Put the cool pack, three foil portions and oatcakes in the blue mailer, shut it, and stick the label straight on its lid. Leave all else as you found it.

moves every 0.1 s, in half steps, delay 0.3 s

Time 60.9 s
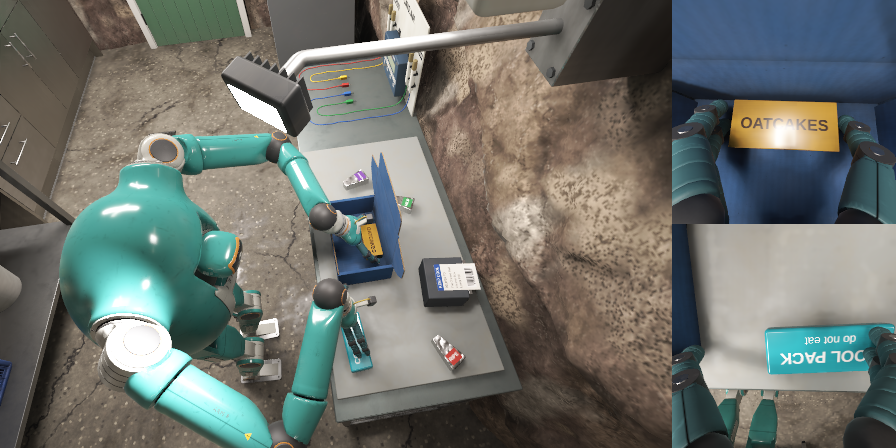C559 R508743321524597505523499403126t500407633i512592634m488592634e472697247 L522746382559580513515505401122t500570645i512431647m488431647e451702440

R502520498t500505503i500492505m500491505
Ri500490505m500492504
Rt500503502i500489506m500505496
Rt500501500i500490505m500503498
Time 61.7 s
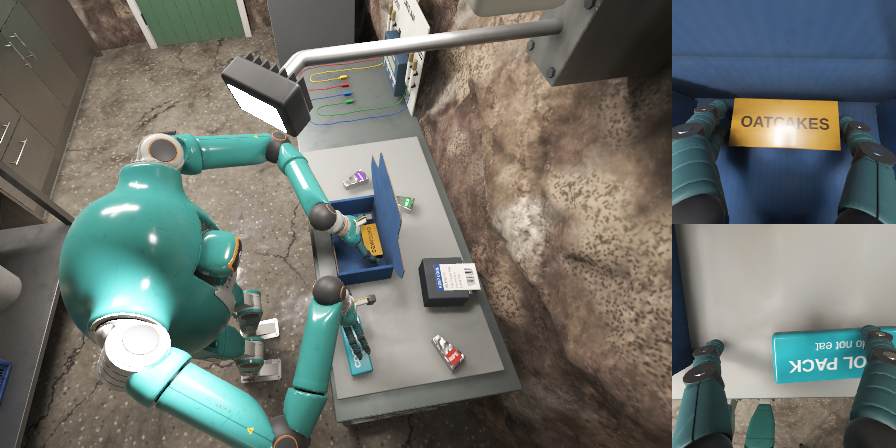C559 R509746322526597501523495403126t500423644i512587640m488596633e473698250 L522746382559580513515505401122t500570645i512431647m488431647e451703440

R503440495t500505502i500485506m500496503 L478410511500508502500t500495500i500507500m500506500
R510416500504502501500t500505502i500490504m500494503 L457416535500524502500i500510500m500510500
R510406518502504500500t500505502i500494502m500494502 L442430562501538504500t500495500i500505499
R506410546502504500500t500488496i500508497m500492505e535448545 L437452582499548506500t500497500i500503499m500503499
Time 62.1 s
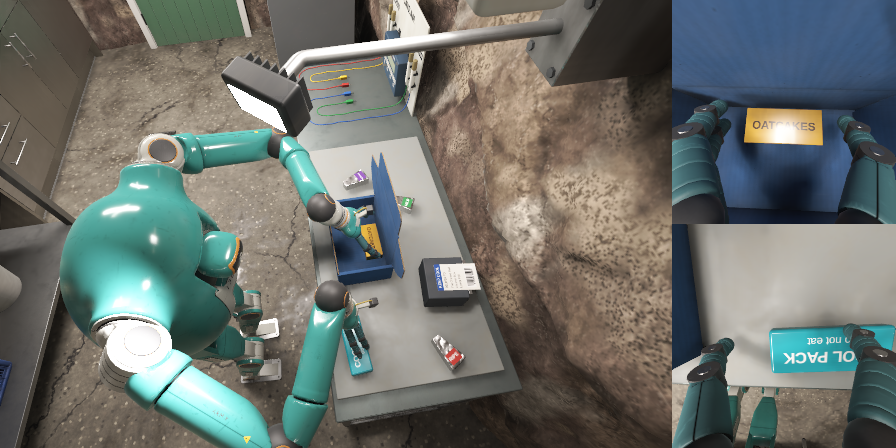C559 R509740320522597507524501403126t500434648i512570648m488589637e472696246 L521732381559580512514505401122t500570645i512431647m488431647e453698440

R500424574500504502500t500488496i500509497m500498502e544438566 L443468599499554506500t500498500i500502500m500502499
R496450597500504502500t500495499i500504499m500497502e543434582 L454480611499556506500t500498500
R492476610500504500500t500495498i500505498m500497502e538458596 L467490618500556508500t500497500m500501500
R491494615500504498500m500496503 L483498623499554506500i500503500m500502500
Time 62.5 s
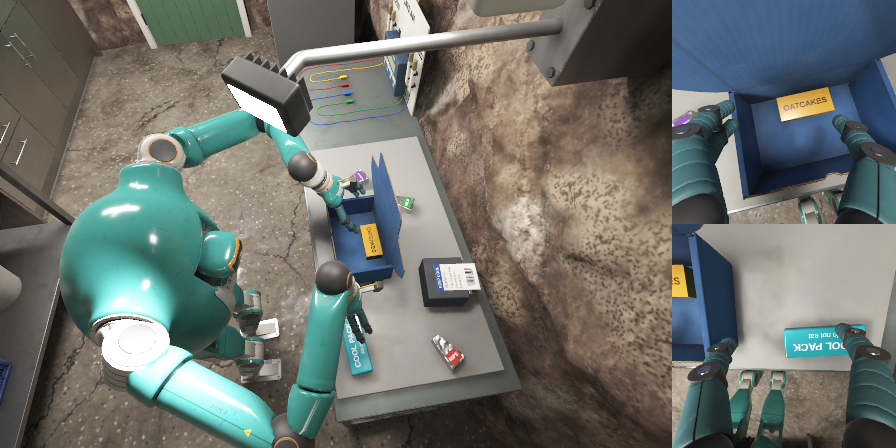C559 R510720326523597508522503402125t500432648i512567649m488583641e477687250 L509718395558581495484505401107t500564646i512439646m488440647e443688458

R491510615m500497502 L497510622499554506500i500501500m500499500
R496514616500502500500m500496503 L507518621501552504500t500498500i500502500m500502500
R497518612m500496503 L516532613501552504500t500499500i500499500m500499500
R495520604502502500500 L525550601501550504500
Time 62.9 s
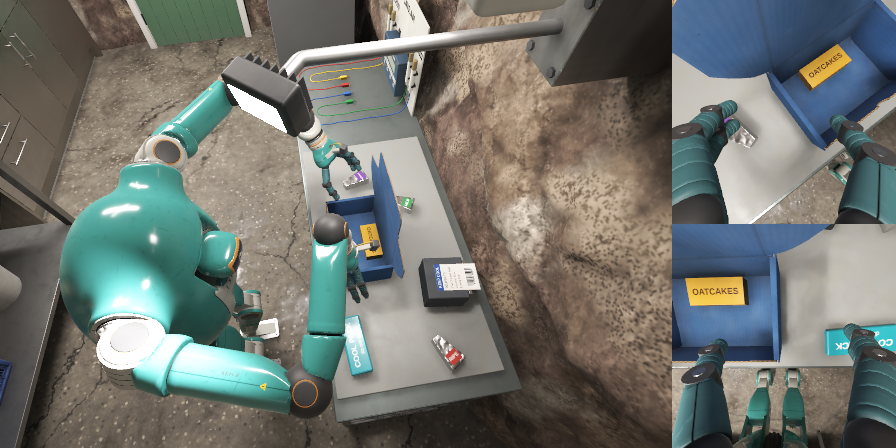C559 R508716350522597507519502402126t500425646i512574647m488580643e485677271 L503717420547584473447503415102t500561646i512442647m488442647e417679478

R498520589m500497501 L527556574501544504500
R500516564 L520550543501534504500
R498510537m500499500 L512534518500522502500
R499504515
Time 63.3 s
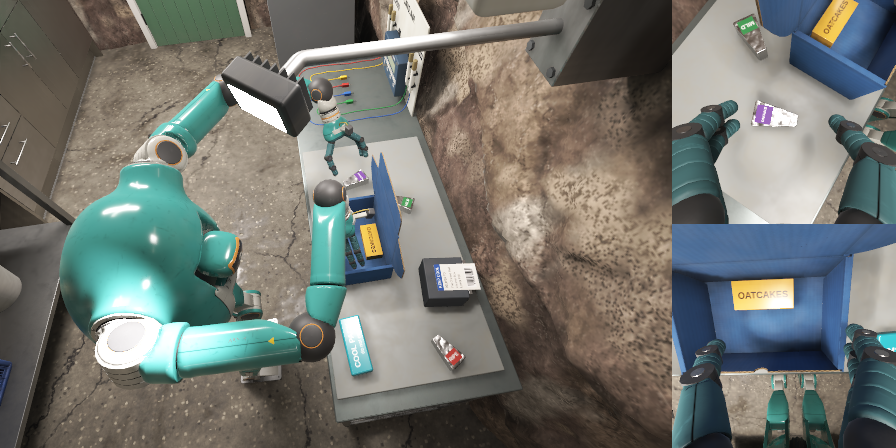C559 R507720373522597506517503402126t500424645i512575646m488576646e486677294 L506725443532585458420501440101t500560646i512442647m488441647e413681479

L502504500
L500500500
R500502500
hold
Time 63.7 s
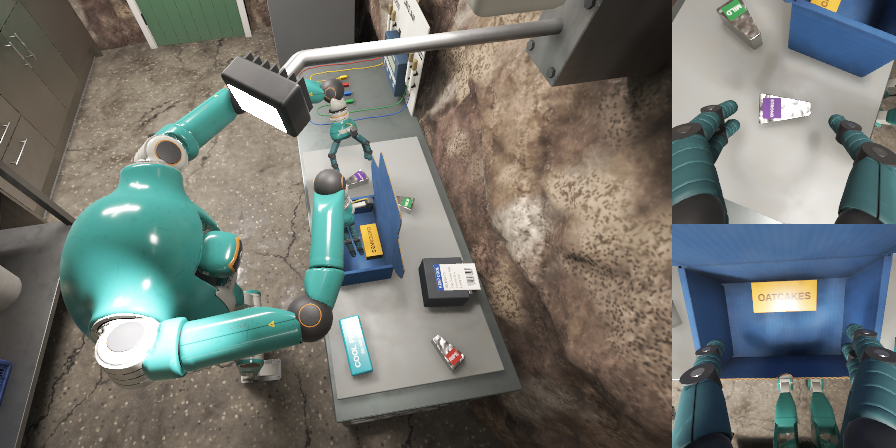C559 R507722380522597507517503402126t500424645i512575646m488575646e484677303 L508731447525585454413499452101t500560646i512442647m488441647e419685476

R500500498t500497498i500503498m500503498
R506486480t500488493i500511493m500512493
R511472459498498498500t500483489i500517489m500517489
R512470426t500486490
R507476396498496500500
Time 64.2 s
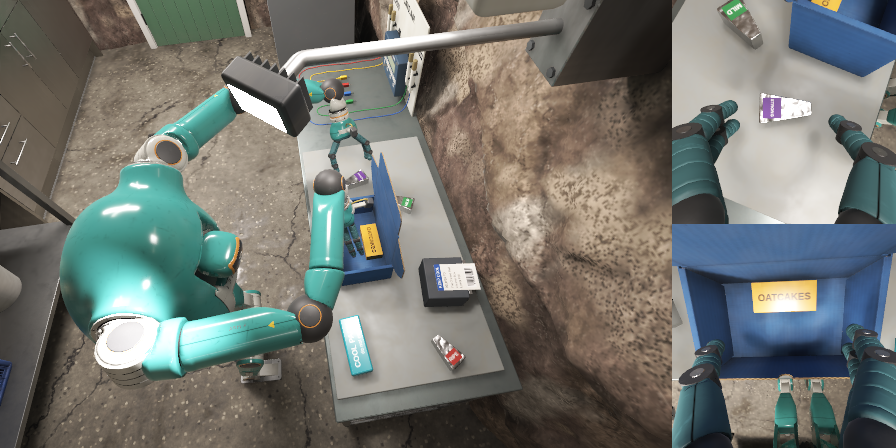C559 R507721380522597507517503402126t500423644i512576645m488576646e484677303 L508731447525586455413499451101t500560646i512442647m488441647e419685476

R503486378498496500500e501508387
R500496373
R495508372498498500500
R492518377496498501500
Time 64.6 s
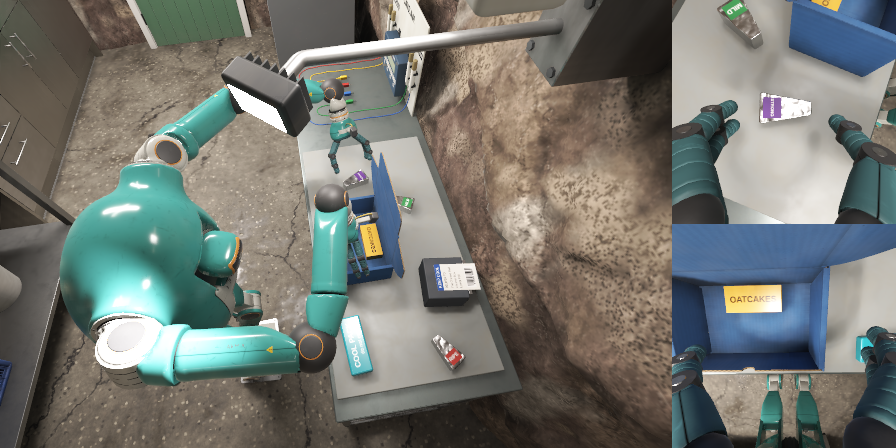C559 R509715362523597506519502402126t500408634i512591635m488591636e486675289 L508731447525586455413499451101t500560646i512442647m488441647e419685476

R492526377496498501500
R491534379498498500500
R491546387498498500500
R491554399498498500500
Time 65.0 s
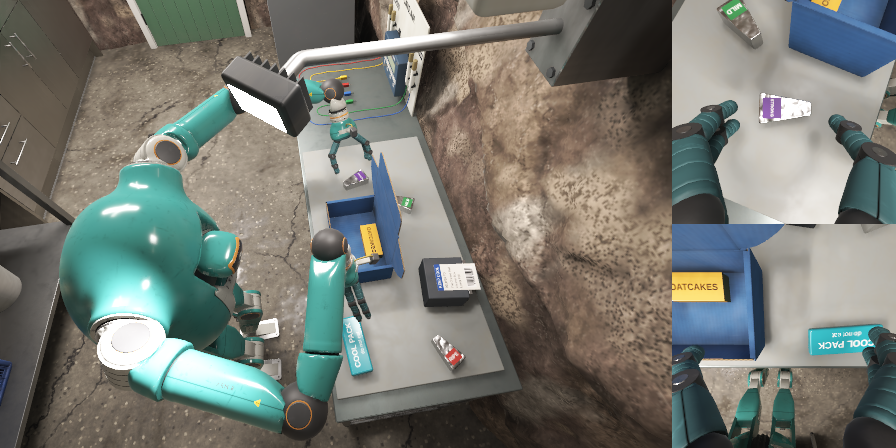C559 R508718335524597505521500402126t500407633i512592635m488592635e483677263 L508731447525586455413499451101t500560646i512442647m488441647e419685476

R493548426498498500500
R495536450498498500500
R498520474
hold
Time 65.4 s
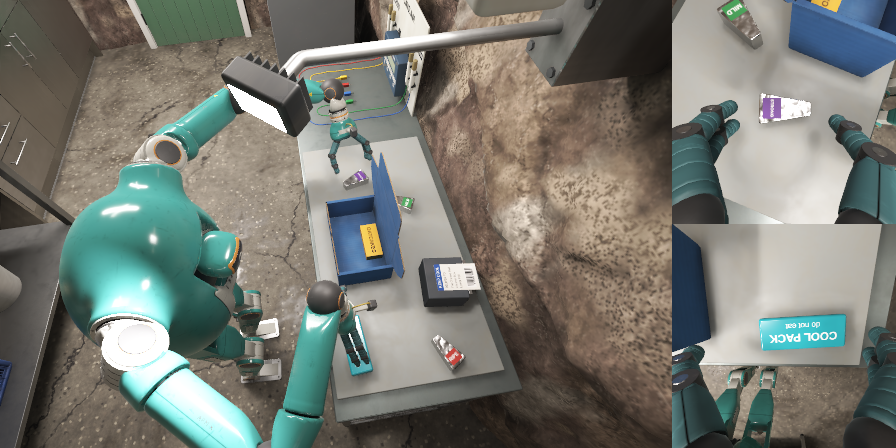C559 R507728311524597505522499403126t500407633i512592635m488592635e472680240 L508731447525586455413499451101t500560646i512442647m488441647e419685476

hold
hold
R503520497
R507538494
R509546494
